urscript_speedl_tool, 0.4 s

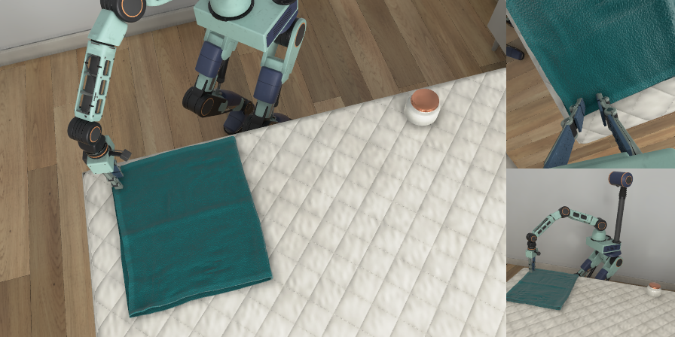R -538 1390 741, 0 100 0, 9 0 -100, 28. Camera 2039, -7 88 48, 100 8 0

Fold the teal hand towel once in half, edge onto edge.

speedl(in_tool([-0.002, -0.011, 0.000, 0.00, 0.00, 0.00]), a=5)
rq_move(198)
